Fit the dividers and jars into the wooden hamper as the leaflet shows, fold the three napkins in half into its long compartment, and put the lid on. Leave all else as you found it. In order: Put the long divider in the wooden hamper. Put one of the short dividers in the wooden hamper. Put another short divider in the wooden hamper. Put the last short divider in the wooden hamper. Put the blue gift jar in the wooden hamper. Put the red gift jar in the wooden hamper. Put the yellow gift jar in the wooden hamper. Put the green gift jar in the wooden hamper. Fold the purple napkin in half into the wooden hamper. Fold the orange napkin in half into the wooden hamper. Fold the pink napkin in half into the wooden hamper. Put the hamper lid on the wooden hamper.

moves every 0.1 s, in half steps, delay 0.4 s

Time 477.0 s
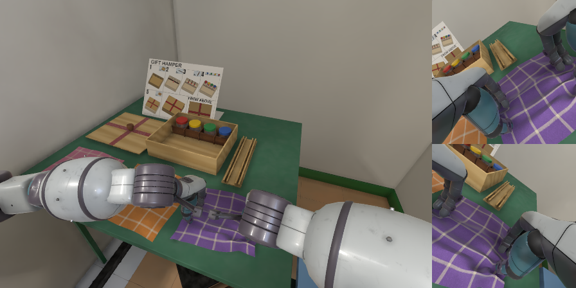C537 R530641336500600500530500595017t521534654i530570655m506572655e605555234 L488642350500600500463501407028t521471653i530426655m506419655e364609333

Rt501512498m500494499 Li500507499
Rt501510499 Lt500498500i500505499m500501500
Rt501509498i500496499 Lt501488498i500508496m500504499
Rt502520494i499489496m501494497 Lt502477495i499513494m500507498
Rt503530489i499482493m501490495 Lt503471492i499516493m501509497
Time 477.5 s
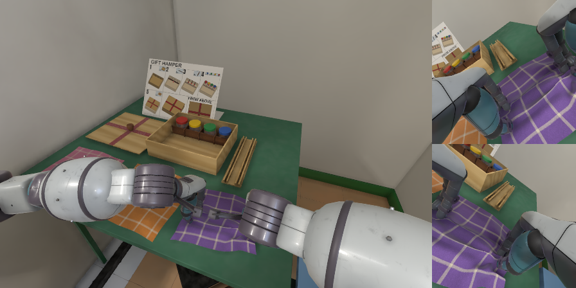C537 R530641336500600500530499595002t521541655i530562655m506564655e605555235 L488642350501600501463501407023t521471653i530433656m506422654e364609333

Rt504533487i499480491m501489494 Lm501507497
Lt503481494i500514495m500506499
Ri496482492 Lt503481494i501515494
Lt503481494m500504500
Lt504482494m500504499
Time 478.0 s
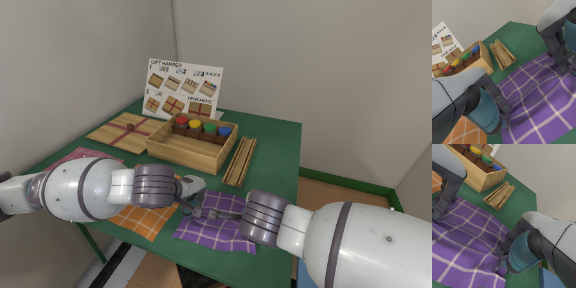C537 R530641336500600501530499595000t521543655i533560654m506562655e605555234 L488642350501600500463501407001t521458651i528442652m506430652e364609333

Lt505481494
Lm500503500
Lt506480493
Lt506480493
Lt506479493
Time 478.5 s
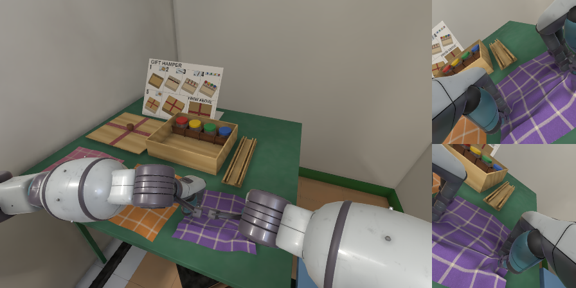C537 R530641336500600501530499595000t519543654i527562654m506562655e605555235 L488642350500600500463500407000t518454651i526443653m506437651e364609333

R503504501 Lm500501499
R503502501 L501498502m500502499
R503498501 L501494502
R503492501 L502488499
R501484502 L502484499
R500480500 L502480499
R500478500 L500478500
R500478500 L500478500
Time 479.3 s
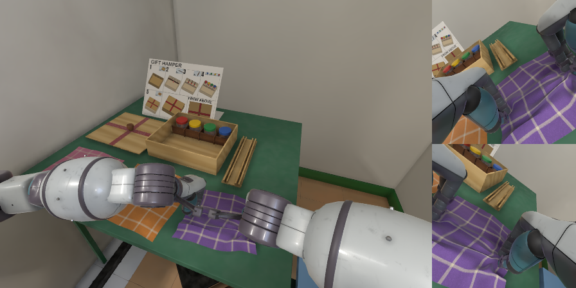C537 R530641336500600501530499595000t519543654i527562654m506562655e605555234 L488641350500600500463500407000t518453651i526442653m506439651e364609333

R500478500 L500478500
R500482500 L502482499i503511494
R498486501 L502486499
R498490501 L502490499
Re499490503 Lt504488496i498508496m500500501e499490507
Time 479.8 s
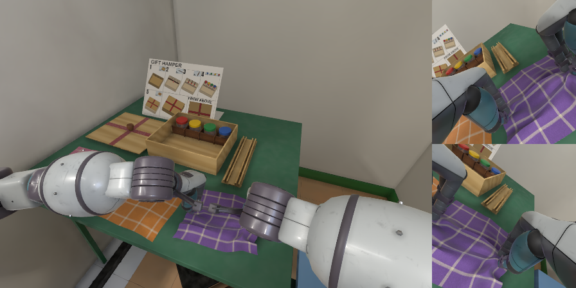C537 R530636336500600501530499595000t519543654i527562654m506562655e605554234 L488636350500600500463501407000t518453651i526442653m506439651e365607334

R500498500 Lt502497498i497503498m500498501
Lt501504501i498499500m500496502
Lt501507502i500498501m500496502
L500500500
Lt501504501i500499500
